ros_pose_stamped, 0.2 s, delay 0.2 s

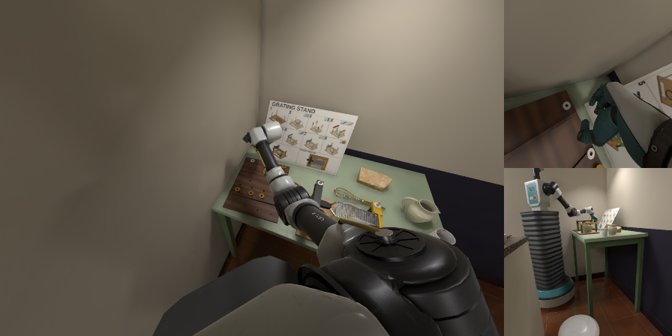R 622 -350 938, -5 0 -100, 98 -17 -5, 19, tips 17 23 106, 17 71 108, 6 44 74, -10 40 66, -21 39 60. Base. Head -26 49. Camera 65 -37 1548, 59 -29 -75, -43 -90 0
pose: {position: {x: 0.6219, y: -0.3500, z: 0.9375}, orientation: {x: -0.765, y: -0.643, z: 0.020, w: 0.018}}
gripper: {position: 0.0187}
thumb: {thumb_x: 0.0172, thumb_y: 0.0234, thumb_z: 0.1061}
index: {index_x: 0.0167, index_y: 0.0705, index_z: 0.1081}
middle: {middle_x: 0.0058, middle_y: 0.0436, middle_z: 0.0740}
ring: {ring_x: -0.0100, ring_y: 0.0403, ring_z: 0.0662}
little: {little_x: -0.0211, little_y: 0.0390, little_z: 0.0597}
base: {forward: 0.0000, left: 0.0000, turn_left: 0.000}
head: {pan: -0.449, tilt: 0.849}

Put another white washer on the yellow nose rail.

pose: {position: {x: 0.6454, y: -0.3227, z: 0.8890}, orientation: {x: -0.810, y: -0.587, z: 0.004, w: 0.005}}
gripper: {position: 0.0193}
thumb: {thumb_x: 0.0173, thumb_y: 0.0231, thumb_z: 0.1065}
index: {index_x: 0.0172, index_y: 0.0708, index_z: 0.1081}
middle: {middle_x: 0.0058, middle_y: 0.0436, middle_z: 0.0741}
ring: {ring_x: -0.0100, ring_y: 0.0404, ring_z: 0.0661}
little: {little_x: -0.0208, little_y: 0.0388, little_z: 0.0598}
base: {forward: -0.0001, left: 0.0001, turn_left: 0.000}
